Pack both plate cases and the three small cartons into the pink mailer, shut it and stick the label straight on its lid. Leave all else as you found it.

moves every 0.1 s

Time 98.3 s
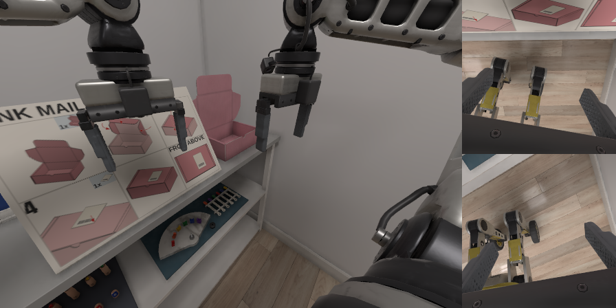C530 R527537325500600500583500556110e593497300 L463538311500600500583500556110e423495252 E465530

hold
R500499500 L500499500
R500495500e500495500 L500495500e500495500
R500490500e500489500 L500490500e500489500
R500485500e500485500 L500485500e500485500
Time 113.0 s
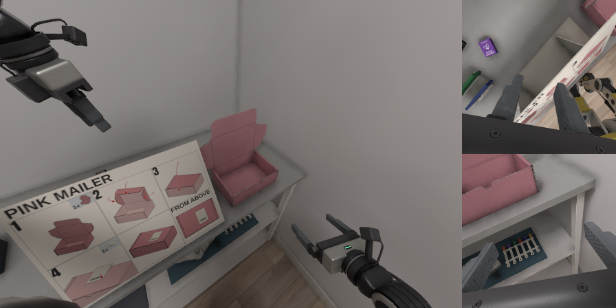C542 R561618303478542588597500525110e590587185 L425549324510598516587499450040e377523269 E510542

L463537489501510499500
L464537489501509499500
L464536488501508499500
L463536488501508500500
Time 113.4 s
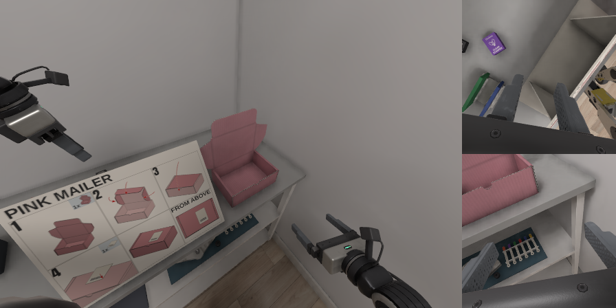C542 R561618303478542588597500525110e590587185 L409565319514598516579498439040e372535251 E510542

L463536488501508500500e499521465
L463535487501508500500e501519467
L463535487501508500500e503516471
L462535486500508500500
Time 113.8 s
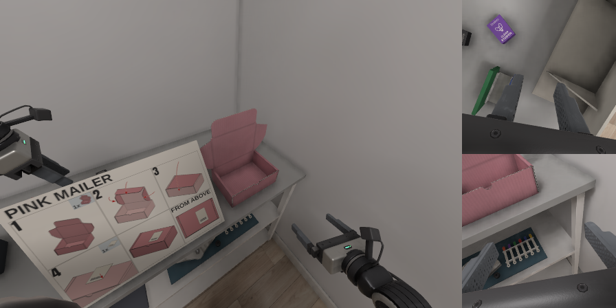C542 R561618303478542588597500525110e590587185 L392581313517597515571499429040e372543237 E510542

L462534485501508499500
L463534484501508499500
L463534485501508500500e504508485
L462534484501507500500e504508488
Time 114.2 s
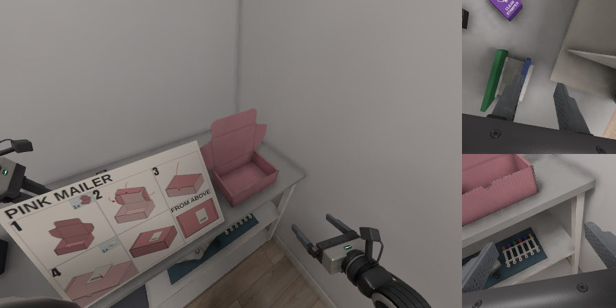C542 R561618303478542588597500525110e590587185 L375597306520597514561499421040e374547228 E510542

L462533484501507500500e503506491
L462533483501508500500e502504495
L465531484501507500500e501503499
L479518491501504500500e501503500
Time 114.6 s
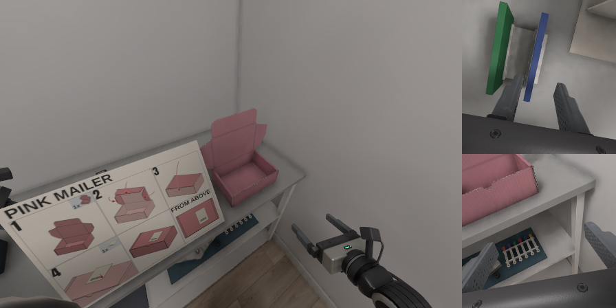C542 R561618303478542588597500525110e590587185 L360611299523597513553499415040e375549226 E510542

L494505498e500501501
L500500500
hold
L500502501
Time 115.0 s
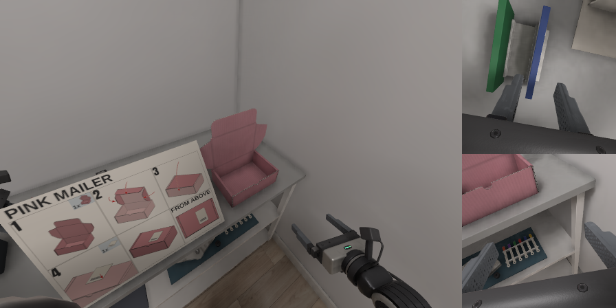C542 R561618303478542588597500525110e590587185 L359611299522597513552500415040e374549226 E510542

L501513505500499500500
L503524508500498500500
L503525507
L503521504500499500500
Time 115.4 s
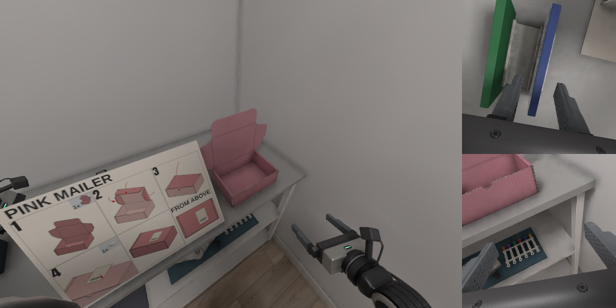C542 R561618303478542588597500525110e590587184 L360620302522597514554499416040e374549229 E510542

L503516503
L502512502e501505502
hold
hold
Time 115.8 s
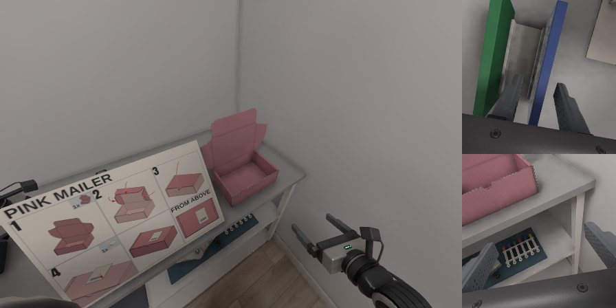C542 R561618303478542588597500525110e590587184 L361624303522597514554500416040e374551231 E510542

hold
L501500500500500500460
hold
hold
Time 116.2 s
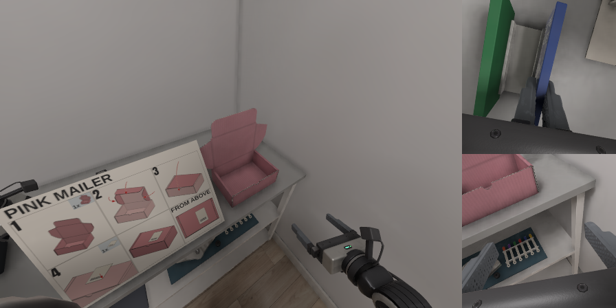C542 R561618303478542588597500525110e590587184 L361624303522597514554500416009e374551230 E510542

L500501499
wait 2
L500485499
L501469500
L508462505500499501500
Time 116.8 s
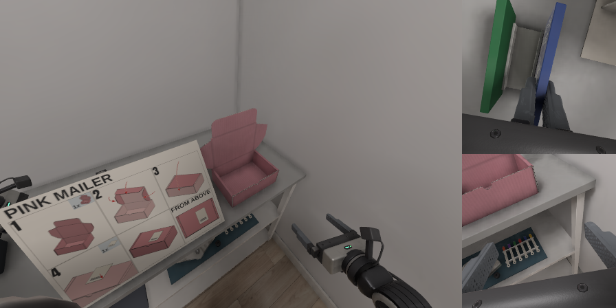C542 R561618303478542588597500525110e590587184 L361620302522597514555500416010e374549229 E510542

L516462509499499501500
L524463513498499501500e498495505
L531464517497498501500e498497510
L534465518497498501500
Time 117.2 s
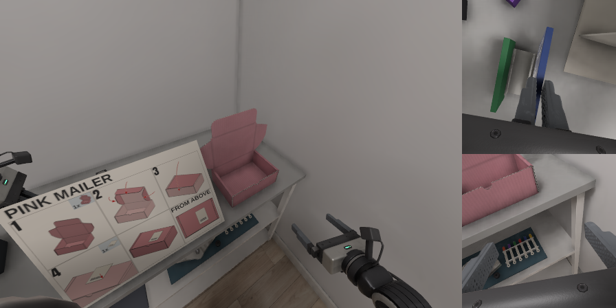C542 R561618303478542588597500525110e590587185 L371601308519597512557499418009e373547230 E510542

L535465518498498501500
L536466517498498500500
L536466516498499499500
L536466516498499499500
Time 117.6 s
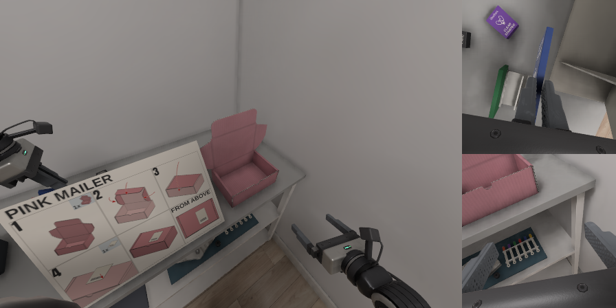C542 R561618303478542588597500525110e590587185 L387586315518598509559497419009e372542239 E510542

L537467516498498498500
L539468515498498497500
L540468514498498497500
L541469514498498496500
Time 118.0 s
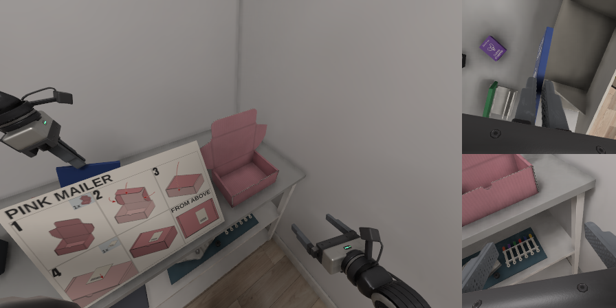C542 R561618303478542588597500525110e590587185 L405571322521598507561492421009e372535252 E510542

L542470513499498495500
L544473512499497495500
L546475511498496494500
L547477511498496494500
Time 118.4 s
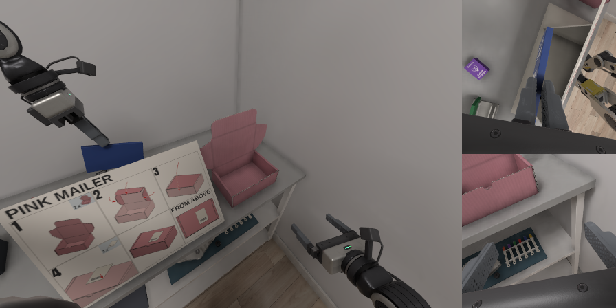C542 R561618303478542588597500525110e590587185 L424559327528596505564486425009e375528265 E510542

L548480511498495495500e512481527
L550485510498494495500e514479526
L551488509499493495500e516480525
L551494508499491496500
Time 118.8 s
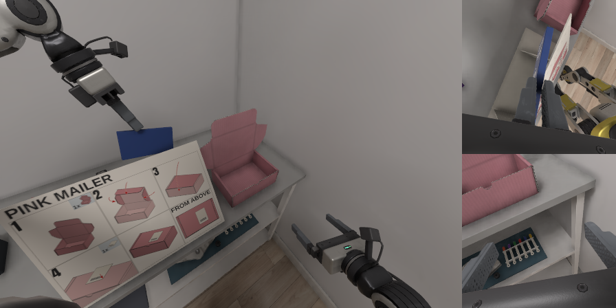C542 R561618303478542588597500525110e590587184 L447552332534594505569479431009e381518277 E510542

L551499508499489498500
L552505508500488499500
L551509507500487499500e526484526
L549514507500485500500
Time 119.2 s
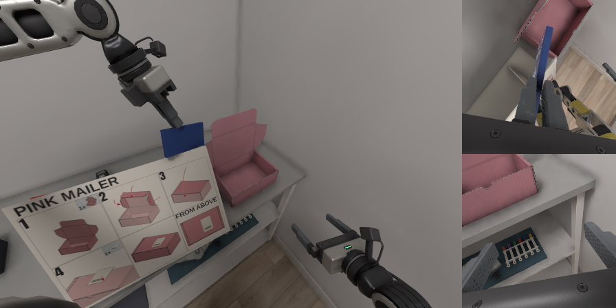C542 R561618303478542588597500525110e590587184 L470553335534593511581477445009e392511289 E510542

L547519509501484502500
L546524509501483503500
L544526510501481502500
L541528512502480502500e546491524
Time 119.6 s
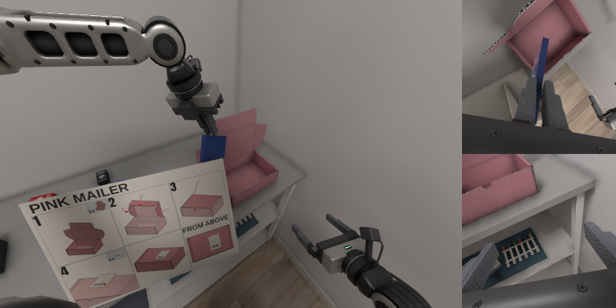C542 R561618303478542588597500525110e590587184 L490562339526595520593481469009e409506301 E510542

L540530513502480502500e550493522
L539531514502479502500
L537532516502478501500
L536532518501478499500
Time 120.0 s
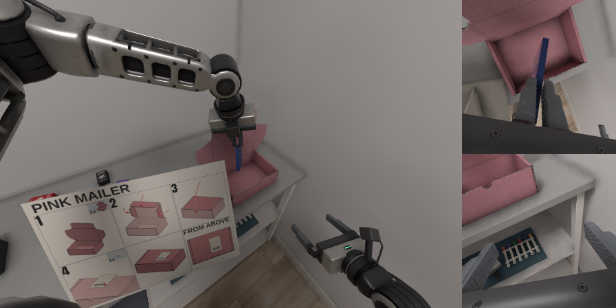C542 R561618303478542588597500525110e590587184 L508576344515595528599484499009e432506310 E510542

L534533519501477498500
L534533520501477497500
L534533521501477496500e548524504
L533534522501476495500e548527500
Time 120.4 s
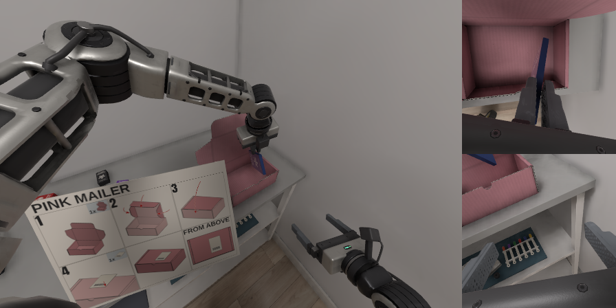C542 R561618303478542588597500525110e590587184 L524591353508594533592480534009e454515313 E510542

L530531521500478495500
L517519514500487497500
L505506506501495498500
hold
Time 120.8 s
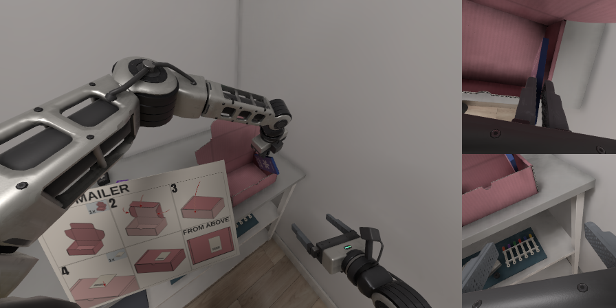C542 R561618303478542588597500525110e590587184 L533599358506594534582476552009e467524312 E510542

hold
hold
hold
R478499495498491498460 L499497500503500503500
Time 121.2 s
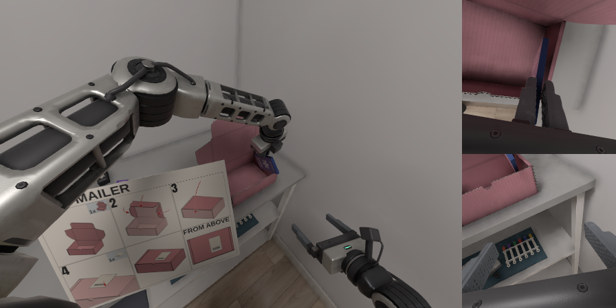C542 R560618302476543587596500527110e590587185 L532599358506594535582476552009e466524312 E510542

R455497491496483496460 L498496501506499507500
R449497489495480495460 L499494501509498510500
R449497488495480495460 L498493501511497511500
R449497487495479495460 L498492500512497512500e520498492
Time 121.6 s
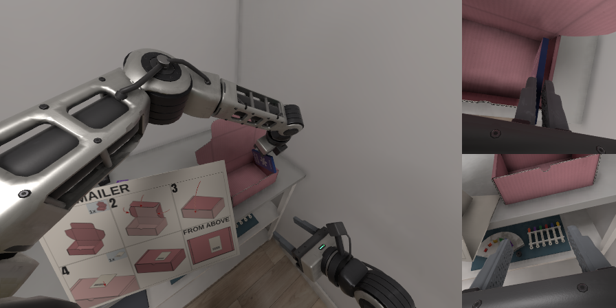C542 R537617298455551573584496554070e596587193 L531597359490587548583481552009e473522310 E510542

R449497487495479495460 L498491500513497513500e519506493
R449497488495479495460 L499492501513496513500e519513493
R449496488495479496463 L499494501513496513500e518518493
R450496487495480496500 L498496500513497513500e518517492
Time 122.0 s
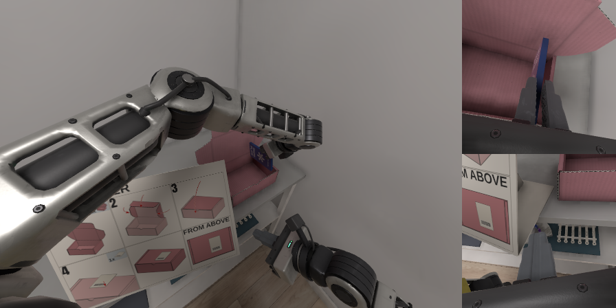C542 R515615292440560553563495578000e596593208 L531594359471572563584487553009e481527307 E510542

R450497487495480495500 L499498500511498511500e516516492
R451497487495479495500 L500499500506499507500
R451496487495479496500e471515543 L499500500
R452496486495480496500e466513543
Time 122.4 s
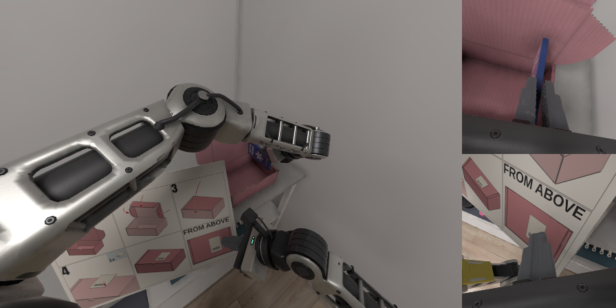C542 R493614287431568527535498594000e585600226 L530593359464564568584490553009e485531304 E510542

R455497488496481495500e465508541
R471502500497488497500
R487507512
R494506516 L501500500
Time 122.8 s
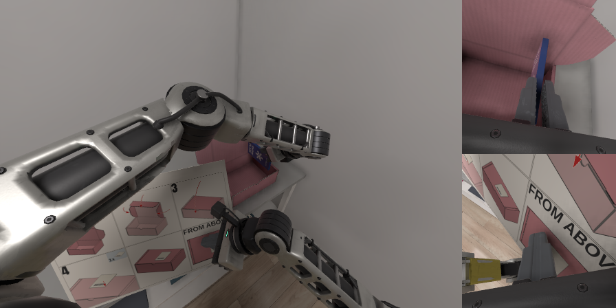C542 R481615288431571515521500598000e574602240 L530593359464564568584490554009e485531304 E510542

R494503516
R493502516
R492502515
R491502516
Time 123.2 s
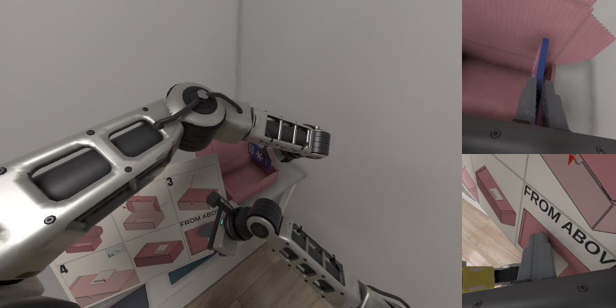C542 R478615294431571515521500598000e571601245 L531593359464564568584490553009e485531304 E510542

R490502516
R490502516
R490502515
R491502513
